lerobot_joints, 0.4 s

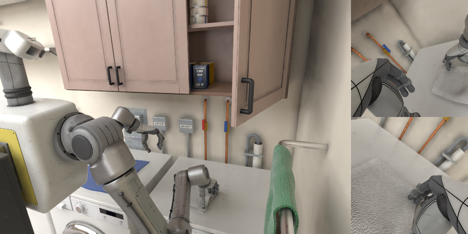R joints -3 30 -10 109 12 -65 27, 534 -406 30, 2 -1 -100, 99 -14 2, 93, tips 10 -3 133, 25 106 136, 6 106 136, -12 106 132. L joints 66 26 -76 119 29 -71 64, 534 -139 261, 10 -9 -99, -70 70 -14, 39, tips 14 -23 134, 25 -78 135, 7 -78 135, -11 -79 132. Torso joints 887. Camera -328 -644 754, 87 38 -32, 39 -92 -5
{"right_j1.pos": -2.7, "right_j2.pos": 29.6, "right_j3.pos": -9.7, "right_j4.pos": 109.0, "right_j5.pos": 11.9, "right_j6.pos": -64.8, "right_j7.pos": 27.3, "right_grip.pos": 89, "right_thumb_x.pos": 9.9, "right_thumb_y.pos": -3.0, "right_thumb_z.pos": 133.5, "right_index_x.pos": 25.0, "right_index_y.pos": 105.8, "right_index_z.pos": 135.7, "right_middle_x.pos": 6.3, "right_middle_y.pos": 105.9, "right_middle_z.pos": 135.5, "right_ring_x.pos": -11.5, "right_ring_y.pos": 105.7, "right_ring_z.pos": 131.6, "left_j1.pos": 65.6, "left_j2.pos": 25.8, "left_j3.pos": -75.7, "left_j4.pos": 118.8, "left_j5.pos": 28.8, "left_j6.pos": -70.8, "left_j7.pos": 64.1, "left_grip.pos": 37, "left_thumb_x.pos": 14.1, "left_thumb_y.pos": -23.0, "left_thumb_z.pos": 133.9, "left_index_x.pos": 24.6, "left_index_y.pos": -77.8, "left_index_z.pos": 135.2, "left_middle_x.pos": 6.8, "left_middle_y.pos": -77.7, "left_middle_z.pos": 134.9, "left_ring_x.pos": -11.5, "left_ring_y.pos": -79.0, "left_ring_z.pos": 131.5, "t1.pos": 887.4}

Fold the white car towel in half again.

{"right_j1.pos": -2.1, "right_j2.pos": 30.3, "right_j3.pos": -9.2, "right_j4.pos": 111.9, "right_j5.pos": 12.8, "right_j6.pos": -68.0, "right_j7.pos": 27.8, "right_grip.pos": 89, "right_thumb_x.pos": 9.7, "right_thumb_y.pos": -1.5, "right_thumb_z.pos": 134.9, "right_index_x.pos": 25.0, "right_index_y.pos": 104.7, "right_index_z.pos": 136.2, "right_middle_x.pos": 6.4, "right_middle_y.pos": 105.8, "right_middle_z.pos": 135.6, "right_ring_x.pos": -11.5, "right_ring_y.pos": 103.8, "right_ring_z.pos": 131.6, "left_j1.pos": 65.6, "left_j2.pos": 25.9, "left_j3.pos": -75.7, "left_j4.pos": 118.8, "left_j5.pos": 28.8, "left_j6.pos": -70.8, "left_j7.pos": 64.1, "left_grip.pos": 37, "left_thumb_x.pos": 13.7, "left_thumb_y.pos": -23.0, "left_thumb_z.pos": 134.8, "left_index_x.pos": 24.4, "left_index_y.pos": -77.9, "left_index_z.pos": 135.7, "left_middle_x.pos": 6.8, "left_middle_y.pos": -77.8, "left_middle_z.pos": 135.0, "left_ring_x.pos": -11.4, "left_ring_y.pos": -79.5, "left_ring_z.pos": 131.5, "t1.pos": 887.3}
